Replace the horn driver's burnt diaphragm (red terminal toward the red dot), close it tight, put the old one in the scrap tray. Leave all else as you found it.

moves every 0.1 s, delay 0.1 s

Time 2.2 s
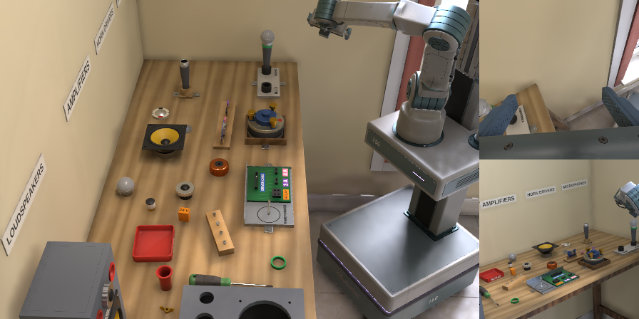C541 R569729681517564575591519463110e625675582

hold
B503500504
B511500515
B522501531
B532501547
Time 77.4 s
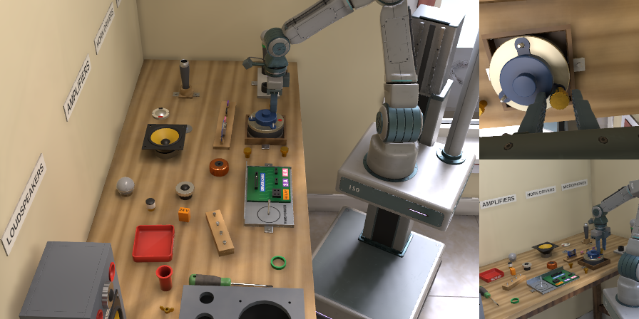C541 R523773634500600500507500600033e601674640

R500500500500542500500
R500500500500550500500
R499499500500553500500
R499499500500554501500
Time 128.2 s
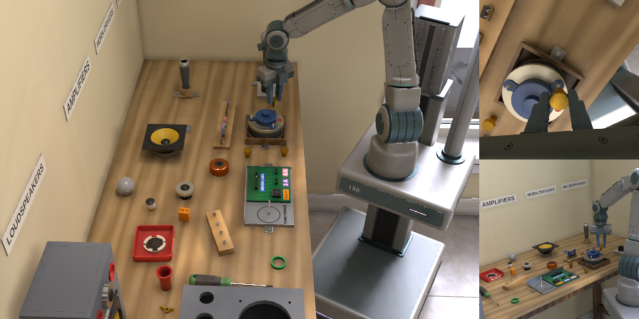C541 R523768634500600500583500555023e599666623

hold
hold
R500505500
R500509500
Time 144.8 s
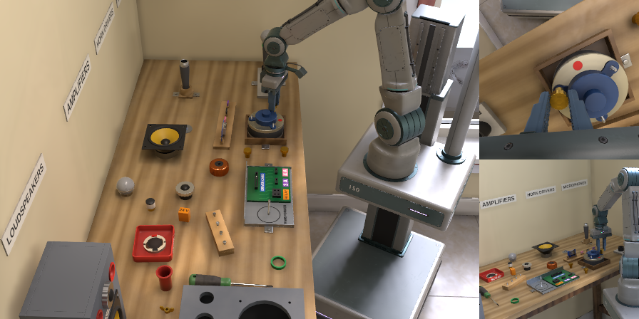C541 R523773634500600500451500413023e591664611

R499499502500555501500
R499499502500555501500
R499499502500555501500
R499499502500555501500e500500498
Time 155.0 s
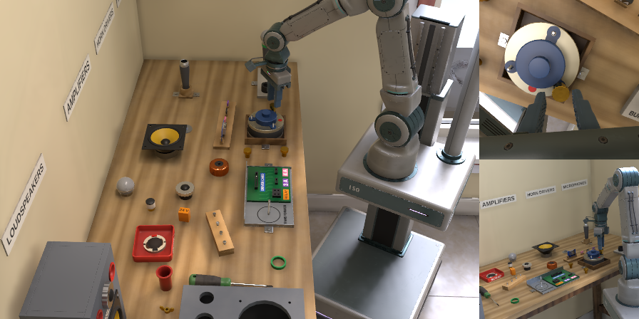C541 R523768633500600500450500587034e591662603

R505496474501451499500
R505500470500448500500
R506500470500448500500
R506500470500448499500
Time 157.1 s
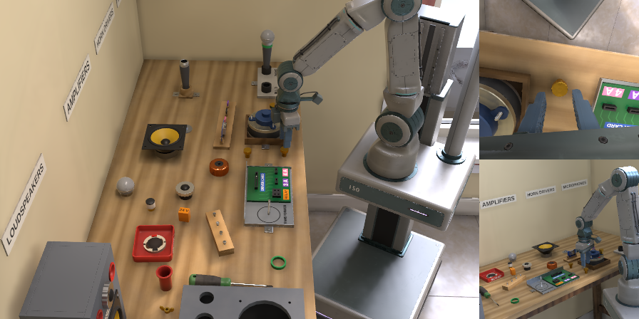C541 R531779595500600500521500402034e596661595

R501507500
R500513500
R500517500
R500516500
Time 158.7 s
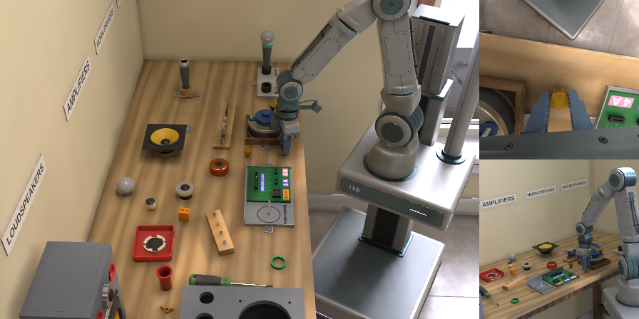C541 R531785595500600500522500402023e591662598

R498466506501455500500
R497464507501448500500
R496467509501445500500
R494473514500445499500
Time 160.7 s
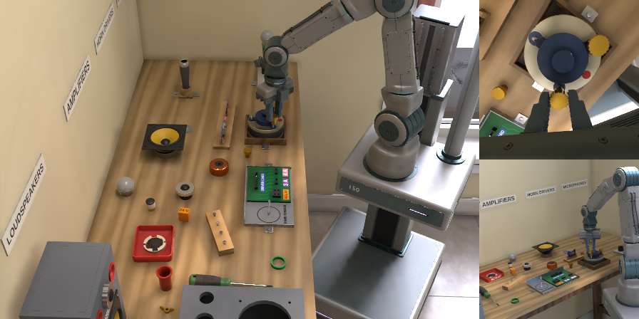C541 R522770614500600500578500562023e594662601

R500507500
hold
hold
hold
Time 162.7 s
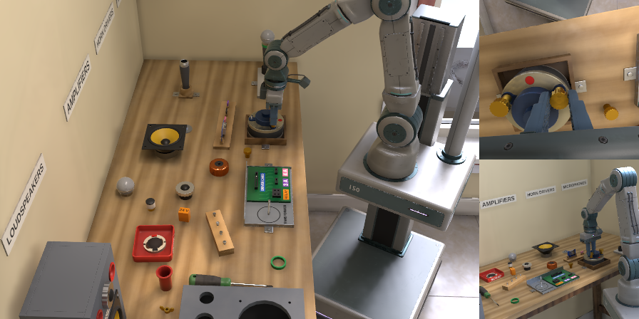C541 R523773614500600500479500402023e591662598

R499501500500555501500
R499501500500555501500
R499501500499556500500
R499501500499556501500
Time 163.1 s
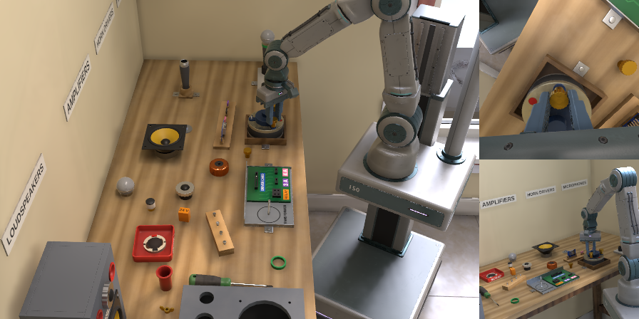C541 R522773614500600501415500447023e592662598

R499501500499555501500
R499501500499555501500
R499501500499556501500
R499501500500556501500
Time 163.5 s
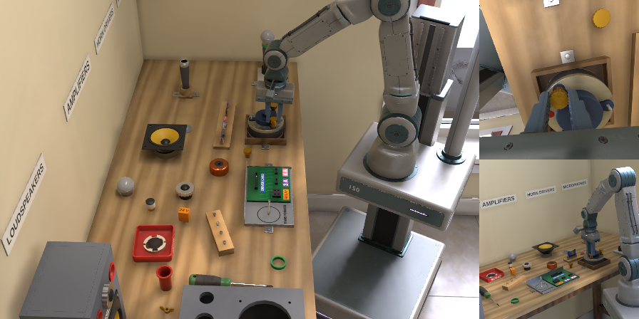C541 R522773614500600500403500524023e591662597

R499501500500554501500
R499501500500548501500
R499501500500540501500
R499501500500524501500
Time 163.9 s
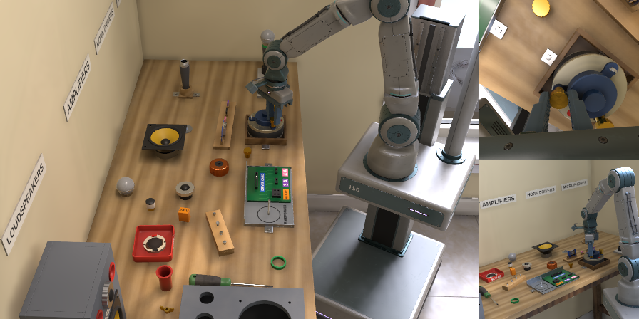C541 R522773614501600500443500582023e591662596

R499501500500510501500
hold
hold
R499501500500500500510
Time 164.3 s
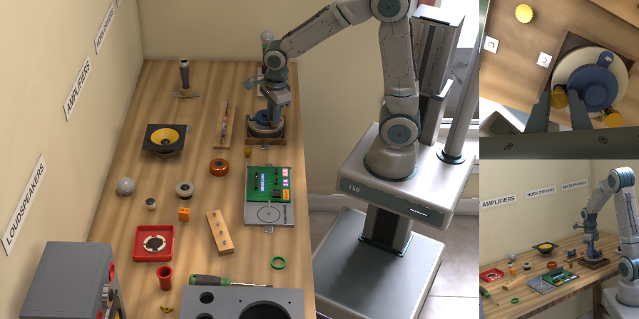C541 R522773614500600500456500590023e591662595

hold
hold
hold
R500500500500497501500
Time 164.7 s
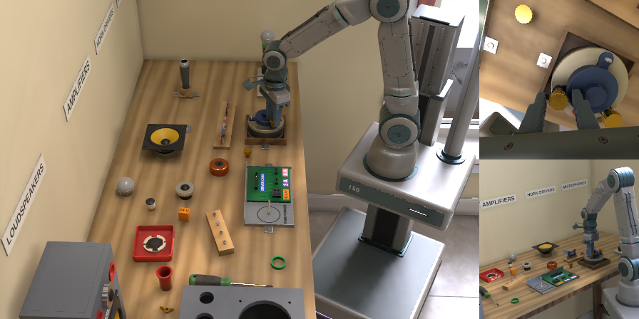C541 R522773614500600500456500590033e590662595

R500500500500485501500
R501500500500470500500
R500500500501457499500e501500505
R500500500501449500500
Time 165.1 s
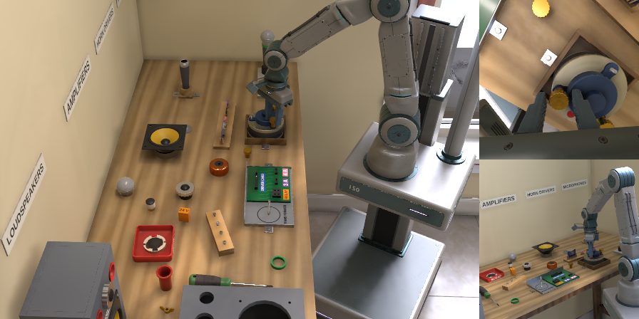C541 R522773614500600500432500573033e591662596

R500499500500446500500
R500499499500445500500
R500500500501445500500
R500500501501445500500
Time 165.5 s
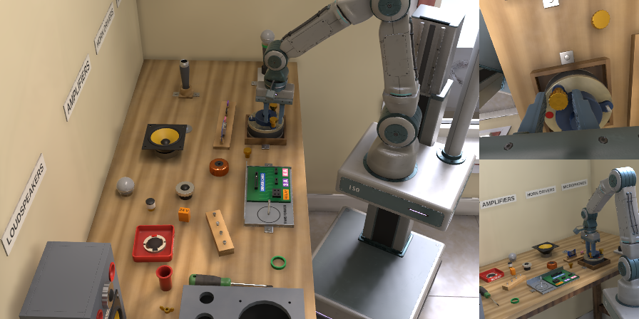C541 R522773614500600500400500503033e591662597

R500500500501446499500
R500500500500446499500
R500500500500445499500
R500500500500445500500
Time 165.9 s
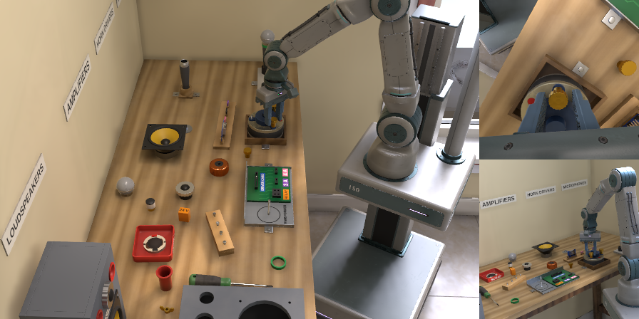C541 R522773614500600500427500431033e591662597

R500500500501445500500
R500500500501445500500
R500500500501446500500e501500505
R500500500500446500500
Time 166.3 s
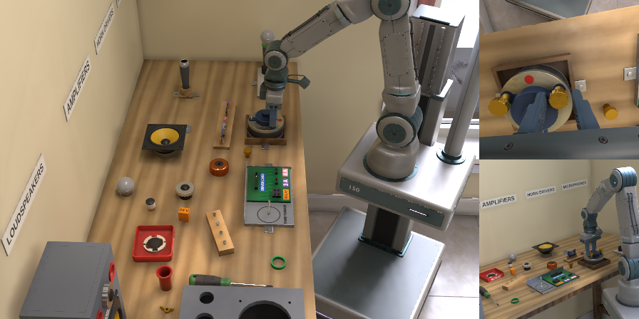C541 R522773614500600500499500400033e591662598

R500500501500445499500
R500500499501445499500
R500500499501445500500
R501500500500445500500
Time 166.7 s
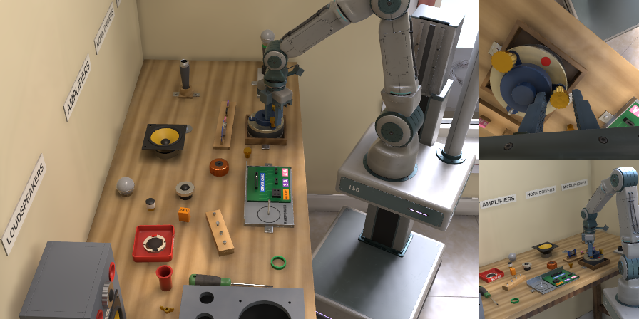C541 R522773614500600500571500429033e591662600

R500500501500445500500
R499500500501446500500
R500500500501446500500
R501500500500446500500
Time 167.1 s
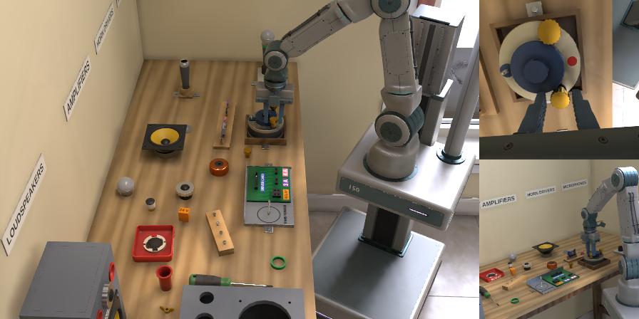C541 R522773614500600500600500501033e592662600

R500500500500452500500e502501505
R500500500501461500500
R500500500501477500500
R500500499500491500500
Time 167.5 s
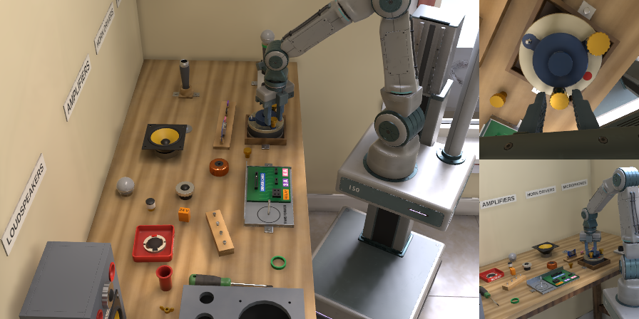C541 R522773614500600500580500560033e592662602

hold
hold
R500499500500501500467
hold
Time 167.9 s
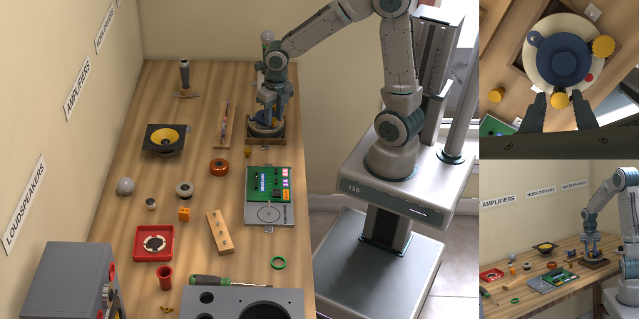C541 R522773614500600500578500563032e592662602

R499500500500500500500
hold
R499500500500502500500
R499500500500515500500
R499500500500531500500
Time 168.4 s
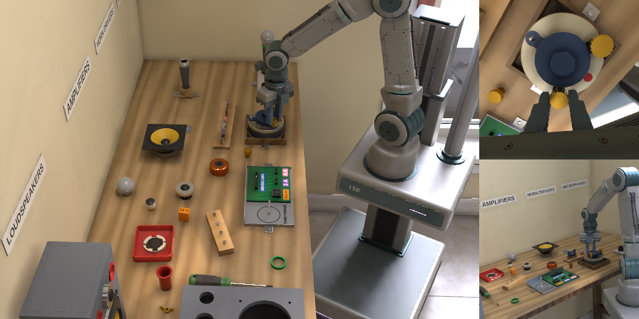C541 R522773614500600500580500560024e592662602

R499500500500544500500
R499500500499551500500
R499500500499555501500
R498500500500556501500
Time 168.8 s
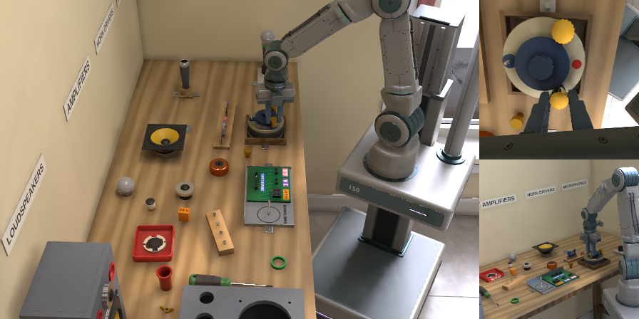C541 R522773614500600500600500500024e592662601

R498500500500555501500
R498500500500555501500
R498500500500555501500
R498499500500555501500
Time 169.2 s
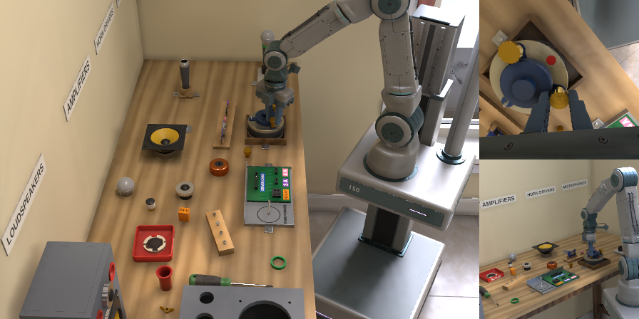C541 R522773614501600500570500428024e591662599

R498499501500555501500
R498500501500555502500
R498499501500555502500e501499501
R498499501500555501500
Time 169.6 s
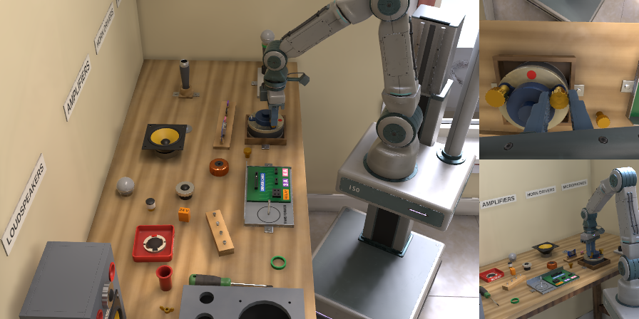C541 R522773614501600500498500400024e591662598

R498499501500555501500
R498499501500555501500
R499499501500555501500
R499499501500555501500
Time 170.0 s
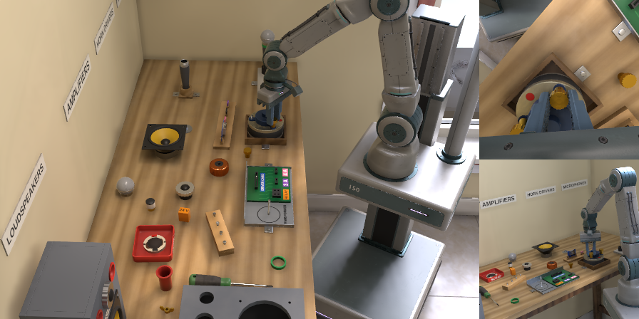C541 R522773614501600500427501432024e591662598

R499499501500555502500
R499499501500555502500
R499499501500555501500
R499499501500555501500
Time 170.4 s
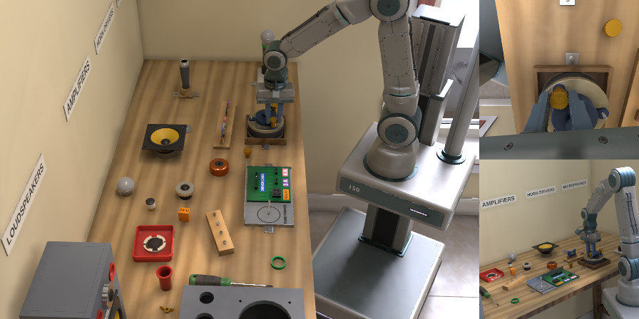C541 R522773614501600500400501505024e591662597

R499499501500555501500
R499499501500554502500
R499499501500548502500
R499499501500539501500
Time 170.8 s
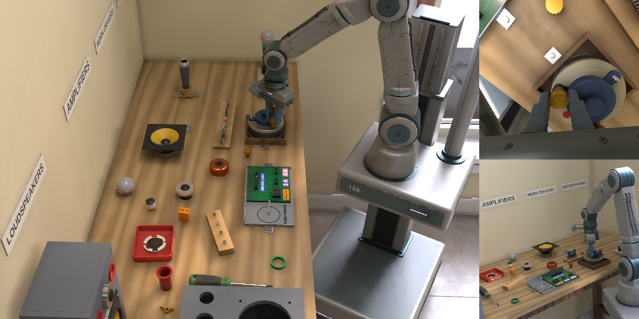C541 R523773614501600500432501574024e590662596

R499499501500523501500
R499499501500509501500
hold
hold
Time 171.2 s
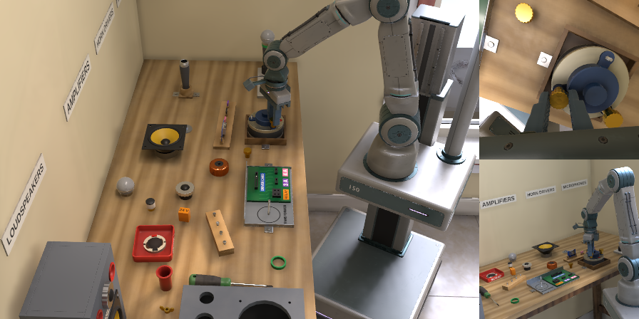C541 R523773614501600500456500590024e590662595

R499499501500500501510
hold
hold
hold
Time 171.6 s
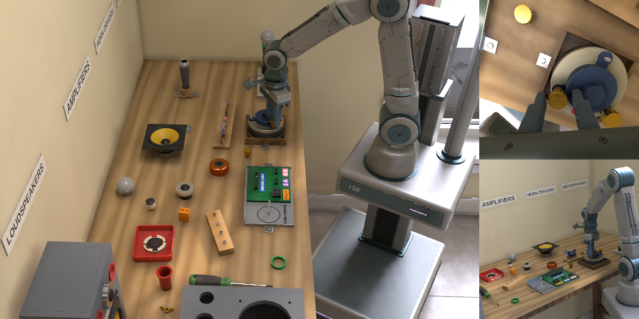C541 R522773615500600500456500590034e590662595

R501500500500497500500e502501504
R501500500500484500500
R500500500501469500500
R499500499501457500500
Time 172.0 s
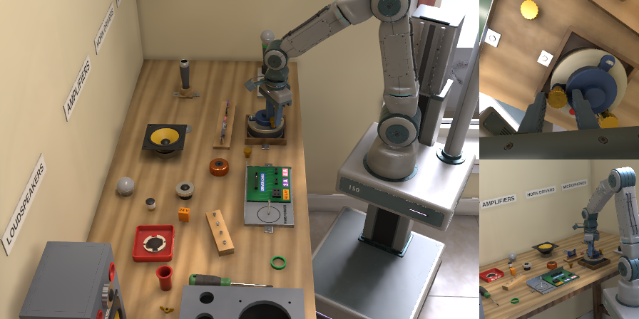C541 R522773615500600500443500582034e591662596

R500500499501450499500
R501500500500446499500
R500500500500445500500
R500500500500445500500
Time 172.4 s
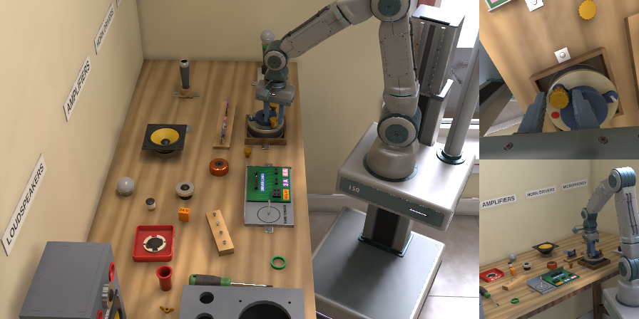C541 R522773614500600500403500523034e591662597

R500500500501445500500
R500500500501445500500
R500500500500445500500
R500500500500446499500
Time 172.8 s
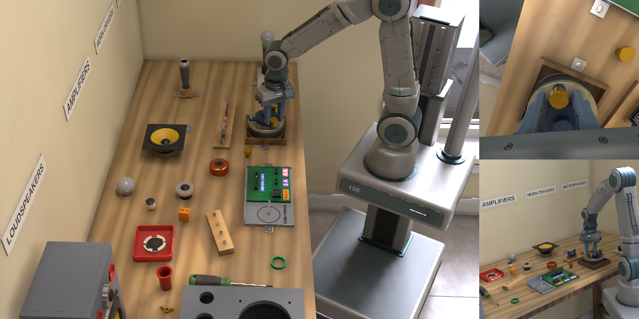C541 R522773614499600500416500446034e591662597

R500500500501446499500
R500500500501445500500e501500505
R500500500500445500500
R500500501500446500500
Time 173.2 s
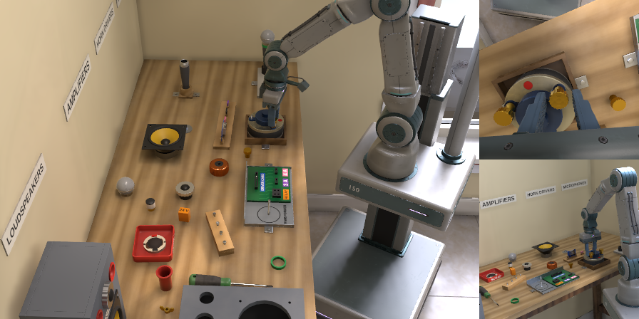C541 R522773614500600500479500402034e591662598

R500500499501445500500
R500500499501445500500
R500500500501445500500
R500500500501445499500
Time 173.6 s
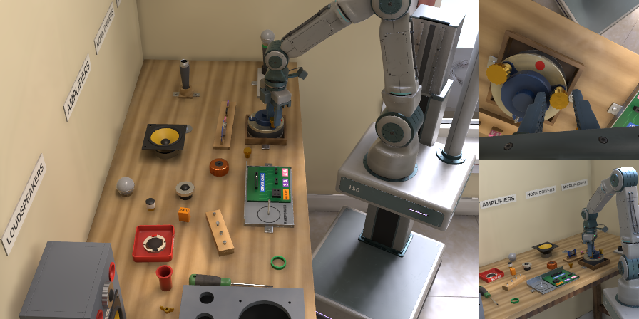C541 R522773614500600500555500417034e592662599

R500500500501445499500
R500500500500446500500
R500500500500446500500
R500500500500445500500e502500505
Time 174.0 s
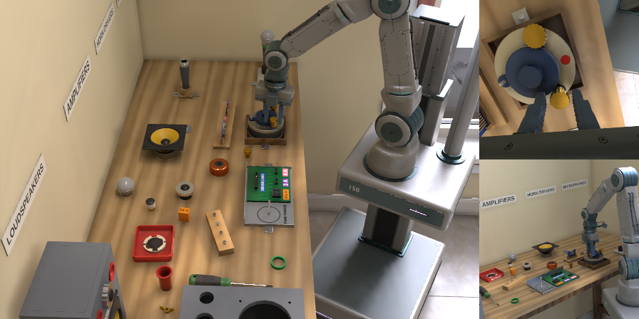C541 R522773614500600500598500481034e592662600

R500500500501446500500
R500500501501452500500
R500500499500461500500
R500500500500477500500
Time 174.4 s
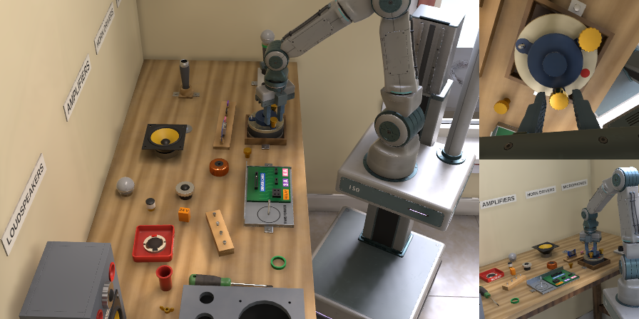C541 R522773614500600500586500552034e592662601

hold
hold
hold
R500500500500500500466
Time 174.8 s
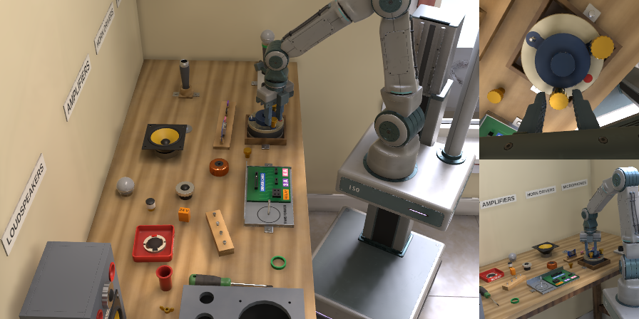C541 R522773614500600500578500562034e592662601

hold
hold
hold
R500500500500503500500
R500500500500515500500
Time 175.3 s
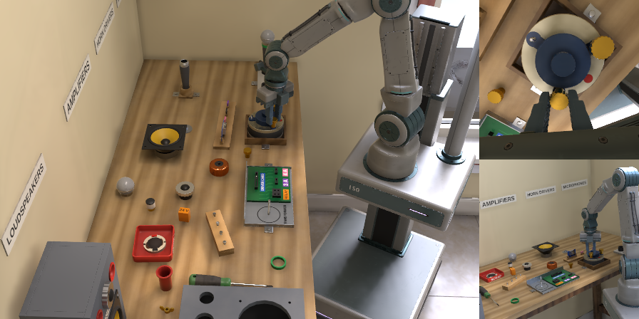C541 R522773614499600500578500563023e592662601

R500500500500530500500
R500500500499543500500
R500500500499551500500
R500500499499554500500
